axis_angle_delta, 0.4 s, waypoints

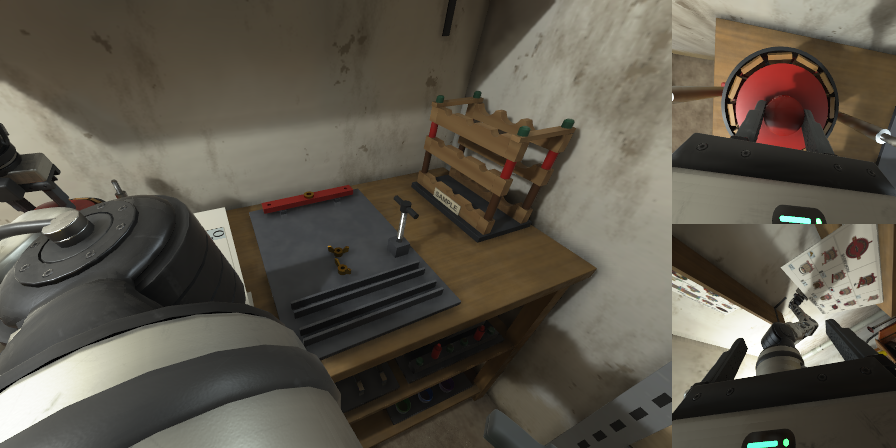R 169 61 273, -25 96 11, -50 -3 -86, 110. L -144 773 198, 7 29 -95, 97 -26 -1, 49. Base. Head 57 38. Camera 87 74 523, 43 66 -61, 84 -54 0

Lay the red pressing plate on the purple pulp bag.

right position: 0.0 -0.1 0.0; rotation: 0.94 -0.34 0.00 0.1
left position: 0.0 0.0 -0.3; rotation: 0.87 -0.26 -0.41 0.1; gripper: 3.9
head: -0.1 0.0
